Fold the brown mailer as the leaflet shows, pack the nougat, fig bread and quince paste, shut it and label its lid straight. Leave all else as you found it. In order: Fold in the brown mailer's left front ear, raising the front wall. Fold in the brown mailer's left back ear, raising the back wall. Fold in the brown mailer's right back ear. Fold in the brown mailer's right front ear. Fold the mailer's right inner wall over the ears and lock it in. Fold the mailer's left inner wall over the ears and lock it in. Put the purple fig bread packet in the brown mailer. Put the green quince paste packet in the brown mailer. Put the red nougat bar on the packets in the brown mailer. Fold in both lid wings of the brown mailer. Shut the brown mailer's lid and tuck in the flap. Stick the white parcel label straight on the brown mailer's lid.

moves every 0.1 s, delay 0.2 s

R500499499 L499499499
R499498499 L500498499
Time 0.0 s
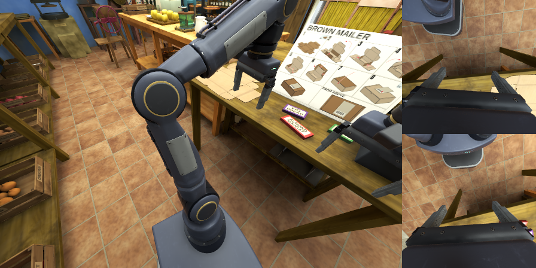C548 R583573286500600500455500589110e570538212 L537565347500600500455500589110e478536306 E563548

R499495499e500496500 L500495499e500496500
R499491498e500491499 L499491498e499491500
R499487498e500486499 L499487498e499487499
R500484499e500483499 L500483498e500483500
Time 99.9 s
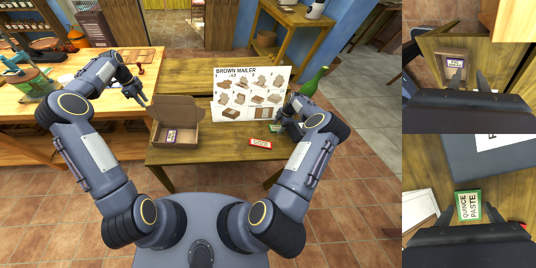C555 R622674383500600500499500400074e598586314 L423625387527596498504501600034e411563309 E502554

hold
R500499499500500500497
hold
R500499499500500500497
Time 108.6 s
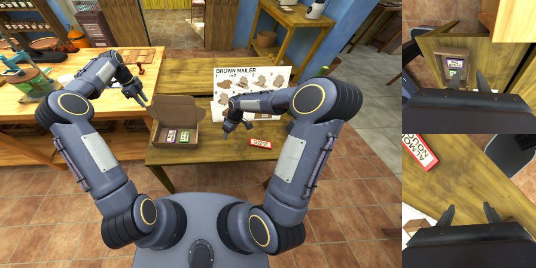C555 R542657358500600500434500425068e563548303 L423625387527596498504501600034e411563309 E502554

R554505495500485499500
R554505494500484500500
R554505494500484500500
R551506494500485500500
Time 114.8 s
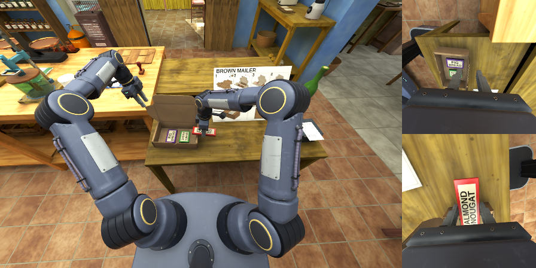C555 R500654362500600500489500401048e548555311 L423625387527596498504501600034e411563309 E502554

R448499503500498500500
R449500503500498500500
R452505503501498501500
R459510503501498501500
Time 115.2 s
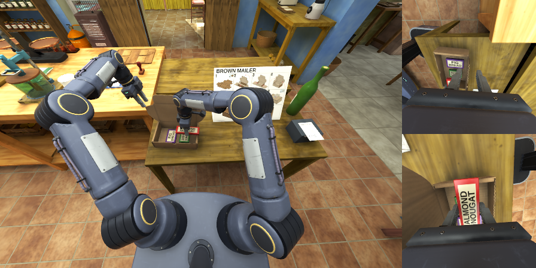C555 R477655363501600500493500400048e532562315 L424625387527596498504501600034e412563309 E502554

R476507501
hold
hold
R502499499
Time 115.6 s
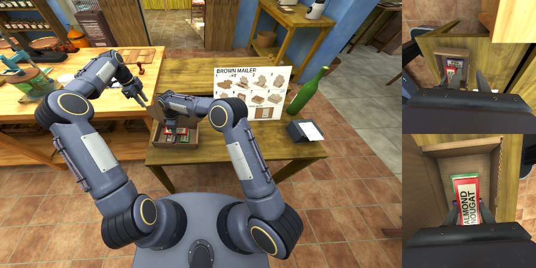C555 R462658364500600500495500400048e519572316 L424625387527596498504501600034e412563309 E502554

R501502499
R501514499
R502526500
R502527500
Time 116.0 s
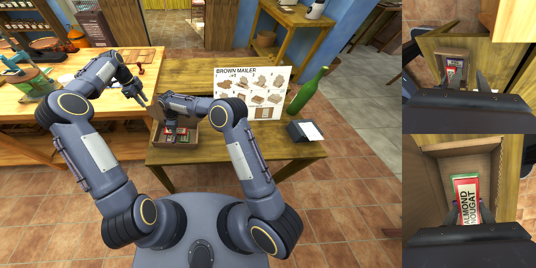C555 R462659364500600500495500400048e519572316 L424625387527596498504501600034e412563309 E502554

R502521499
R501513499
R501509499500500500509
R501504499
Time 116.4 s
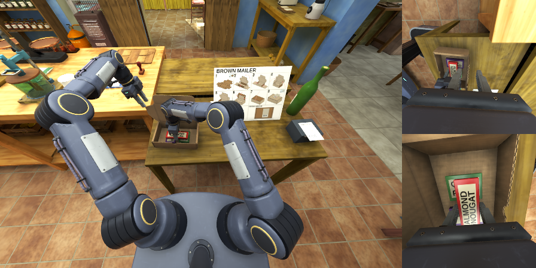C555 R463669365500600500495500400048e518577318 L424625387527596498504501600034e412563309 E502554

hold
hold
hold
hold
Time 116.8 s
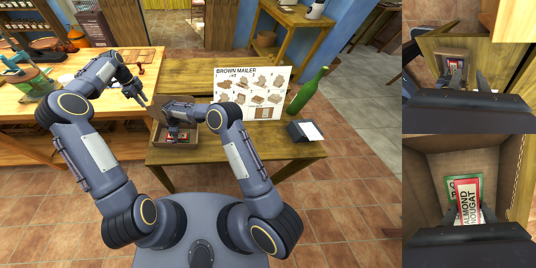C555 R463671365500600500495500400057e517578319 L424625387527596498504501600034e412563309 E502554

hold
hold
R502499499
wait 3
R501476498500500504500 L502498497501500500500
R503454498500500508500 L502498496
R513448499501500510500
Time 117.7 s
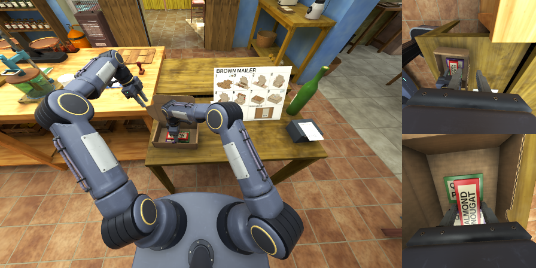C555 R463671365500600500495500400057e517578319 L424625387527596498504501600034e412563309 E502554

R524457500501499510500 L502499498
R535465501500499510500
R543471502500500510500 L501499499500501500500
R547472501500500510500
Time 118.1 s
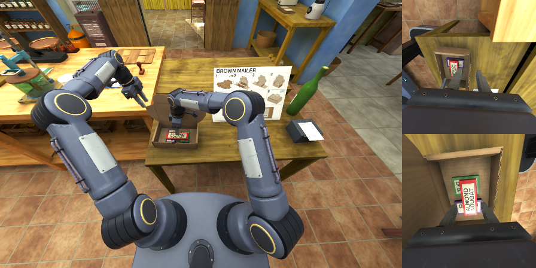C555 R468652365486599501496501400057e531564316 L424625386527596499504500600034e411562308 E502554

R547474501500500509500
R548473501500500509500
R547474502500500509477
R545474508500500510500
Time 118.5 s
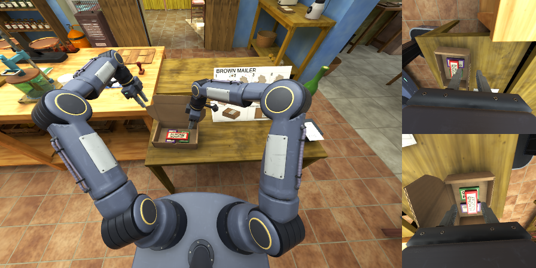C555 R487640366472596502496500400057e554555311 L424625386527596498505500600034e411562308 E502554

R540476517500500511500
R529481532500500511500
R515488540500500509500
R506494529500500505500
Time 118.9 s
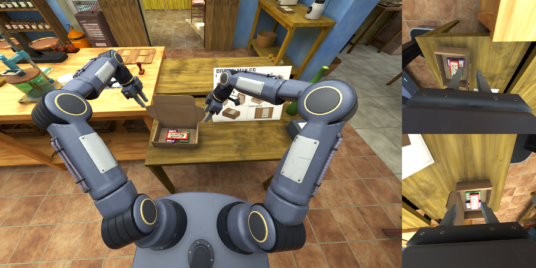C555 R507629371458591502495500400052e572553306 L424625386527596499505500600034e411562308 E502554

R502498510
hold
hold
hold
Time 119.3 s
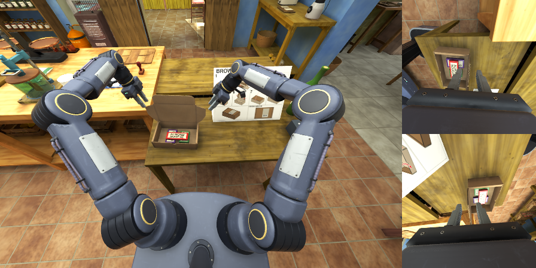C555 R511626382450587501496499400034e573560311 L424625386527596498505500600034e411562308 E502554

hold
hold
R490515501499501500492 L503510500499499500492
R481530503497501501484 L505520502497498500484
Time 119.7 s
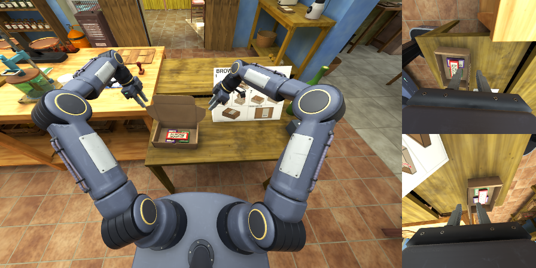C555 R511625382450587502496500400034e573560311 L424625386527596498505500600034e411562308 E502554

R481531502 L505521502
R487521500 L504514500
R493510497 L503506497
hold
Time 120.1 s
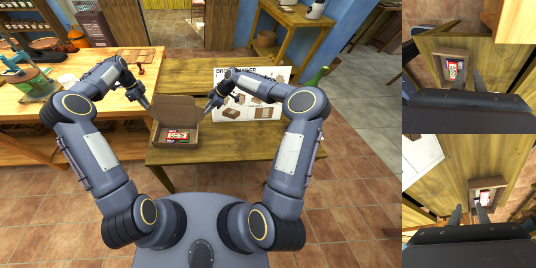C555 R505635383450586500495496400033e570565316 L425631387527596496503503600018e411565311 E502554

R501500499
R501500500500500500482 L501499499500500500482
hold
hold
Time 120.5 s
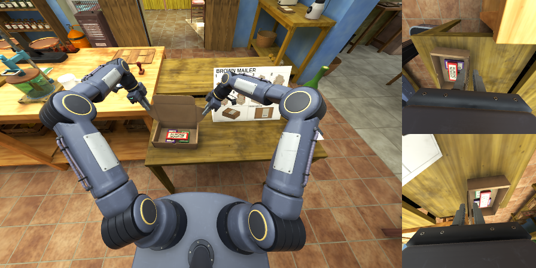C555 R503638383450586500495497400018e569565317 L426633387527596496503503600018e411565311 E502554

hold
hold
hold
R500499497501501500500 L500499498501499500500
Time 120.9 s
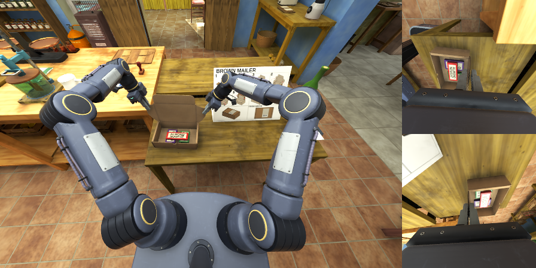C555 R503638383450586500495497400003e569566317 L426633387527596496503503600003e411565311 E502554

R500499492507504499500 L500499491507496499500
R500500486514507499500 L499500484514493499500
R499501482517509500500 L500501480517491498500
R499502482516510500500 L500502480516490498500
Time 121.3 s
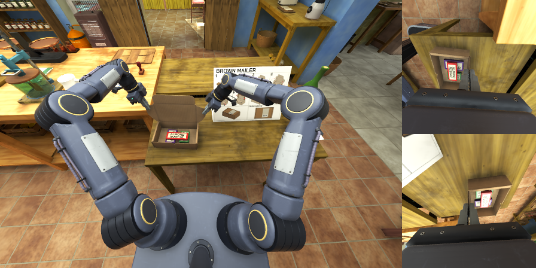C555 R502638382450586505492501400003e570563314 L426633385528596501501499600002e410562307 E502554

R499504484514512502500 L500503483514488497500
R499504486512514503500 L500504485512486496500
R498504488508515504500 L501503488508484495500
R498503491503516504500 L501502491503483495500
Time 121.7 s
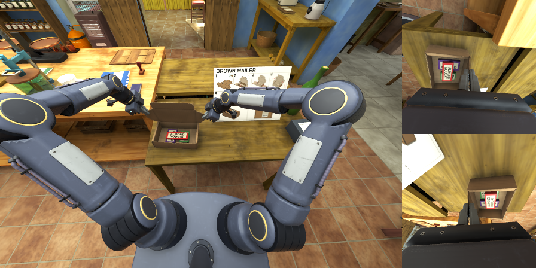C555 R502639375452581533476524406003e572551303 L426634378528592528486475596002e406550289 E502554

R497502493500516505500 L502501494500483494500
R497502493500516505500 L503501495500484494500
R497502494500516505500 L503500495500484495500
R496502494499517505500 L503500495499483495500
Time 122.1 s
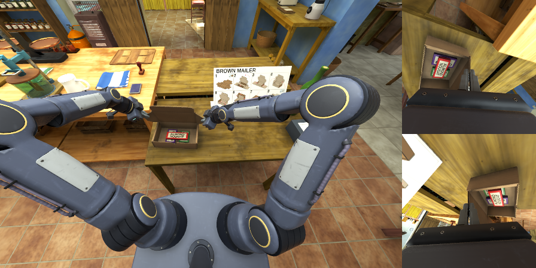C555 R501641371456574551453529417003e563544297 L426636374527587542460471587002e407546281 E502554

R496502495499517505500 L504500495499483494500
R495502495500517505500 L504500495500483494500
R495502495500516505500 L504500495500484495500
R495502495499516505500 L504500496500484495500
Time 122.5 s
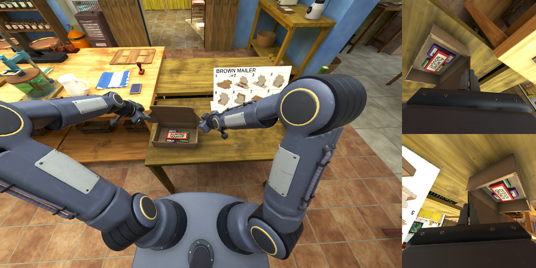C555 R499641369465571561431524432003e546539291 L427636372523585547437476574002e410543279 E502554

R495502496499516505500 L505500496500484494500
R495502496500516505500 L505500496500484494500
R495502496500517505500 L506500496500483494500
R494501497499517505500 L506500497500483494500
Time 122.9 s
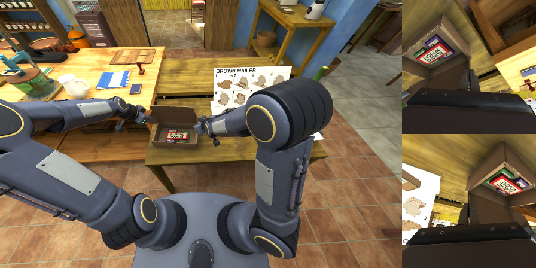C555 R497642368475568569415518451003e529539284 L429637371518584552419482556002e414541278 E502554

R494501498499516505500 L506500497500483494500
R495501498499516505500 L506500497500484494500
R495501498500516505500 L506500497500484494500
R494501498500517505500 L506500498500483494500
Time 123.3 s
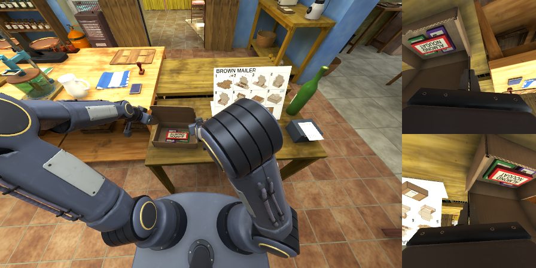C555 R495642367488566574404510475003e511543275 L431637370511582556406490533002e419538278 E502554

R494501499500517505500 L507500498500483494500
R495501499501515505500 L506500498500484494500
R497504496506509503500 L504504494506491496500
R499508492512503501500 L502508490512497498500
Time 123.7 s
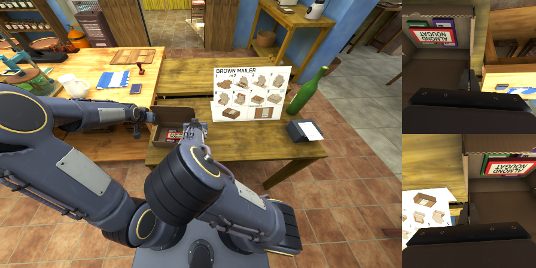C555 R492643366501566575400501500003e491555261 L433637369503582557400498509002e428536279 E502554

R500510491515500499500 L501510488514499499500
R500510491514500499500 L501510488514500499500e513501512
R501511492514500500500 L501511489513500499500
R501511493514500499500 L501511490513500499500
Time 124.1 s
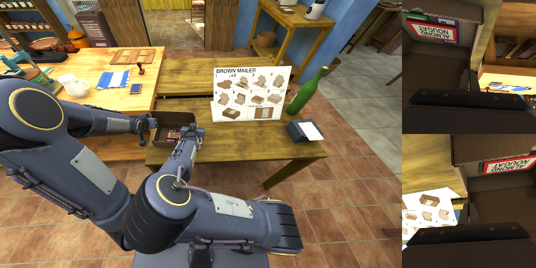C555 R491645364506553585400498508003e482564255 L434640366502571570400502500002e434535280 E502554

R501511493514500499500 L500512491513500500500
R501511494513500500500 L500511492512500499500
R501507496509500500500 L501507494507500499500
R501502498 L501502498
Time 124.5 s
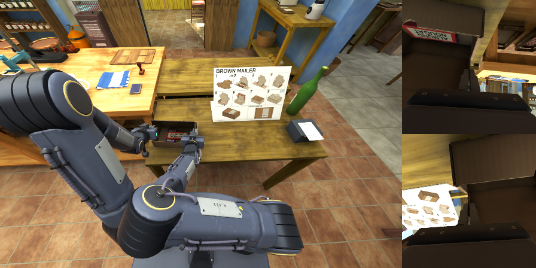C555 R490650361506534594400497507003e475575252 L434645362502554584400503501002e438538291 E502554

L501500499499500500500
hold
hold
L501499499499500500511
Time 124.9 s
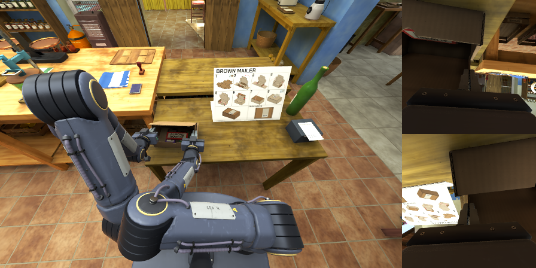C555 R490652361506526596400497507003e472581251 L434647361503548588400503502002e439542298 E502554

hold
hold
hold
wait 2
L501499498
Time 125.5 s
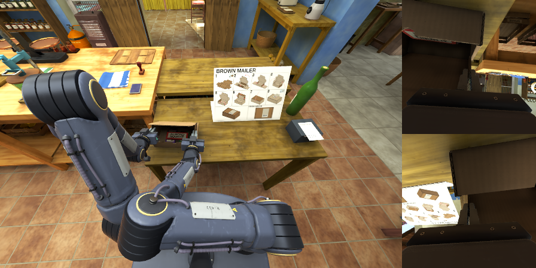C555 R490652361506526596400497507003e472581251 L434647361503548588400503501013e439542298 E502554

L501497493
L500494486
L500493482
L499494482
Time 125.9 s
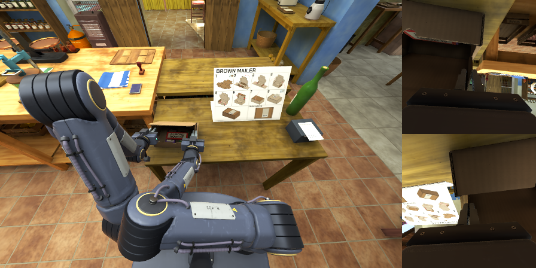C555 R490652361506526596400497507003e472581251 L434647360503548587400503501013e438541296 E502554

L495495485
L490495490499500501500
L490489494497504506500
L493483497495509511500
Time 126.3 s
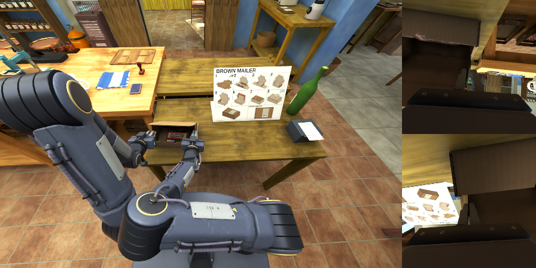C555 R490652361506526596400497507003e472581251 L432644353503548587400503501013e435539291 E502554

L494480498494511514500
L494481498493511515500
L494481499492510514500
L494480499492510514500
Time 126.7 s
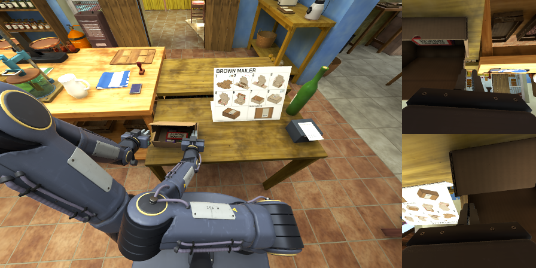C555 R490652361506526596400497507003e472581251 L428638352505555584401489513013e429534273 E502554

L494480499492510514500
L494480498491510514500
L494479498490510513500e491504477
L494479499490509513500
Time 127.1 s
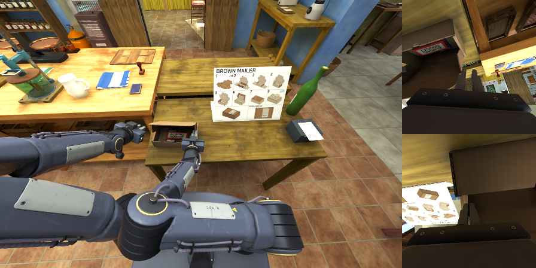C555 R491652361506526596400497507003e473581251 L425630352505565576409471530013e421534254 E502554

L498481500490510513500
L501484501490511513500
L507488504489510512500
L513492507488510511500
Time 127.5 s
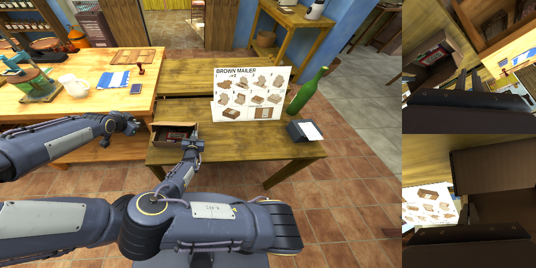C555 R491652361506526596400497507003e473581251 L422621351501576565422460548013e418535247 E502554

L519497510488511510500
L523499511488511509500
L524500512487511508500
L525499512487511507500
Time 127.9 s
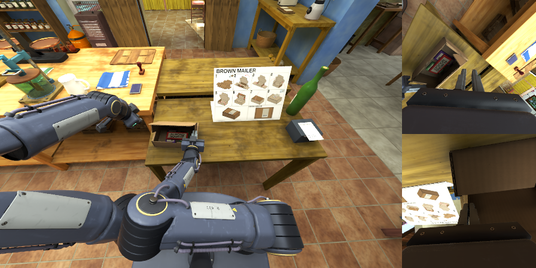C555 R491652361506526596400497507003e473581251 L427618355497586551438459567013e421534254 E502554

L526499513487512506500
L526499513486512505500
L525500512486513504500
L525500512487513502540
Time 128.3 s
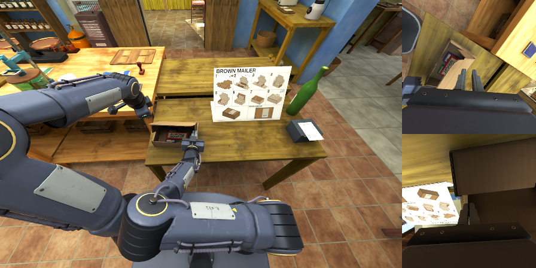C555 R490652361506526596400497507003e472581251 L437618360495594534455468583013e429533269 E502554

L525501511487513501540
L524503509488514500540
L525507506488515499540
L526511503489515498540
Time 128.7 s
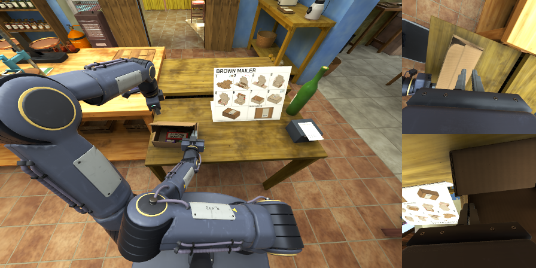C555 R490652360506526596400497507003e472581251 L448618366495599514474485595013e438536284 E502554

L526514501489515498540
L522515498490514498540
L514516493493509498540
L505516488497503499533
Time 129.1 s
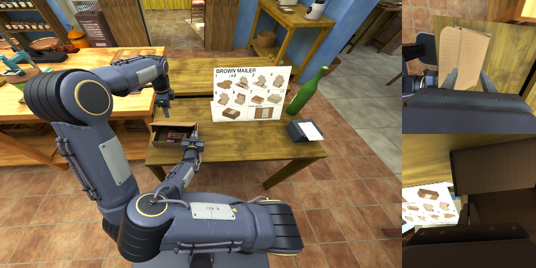C555 R490652360506526596400497507003e472581250 L459623368499600497497503600056e443541297 E502554

L501517487496500500500
L500518488494500501504
L500520491493500501500
L500521494493500501500
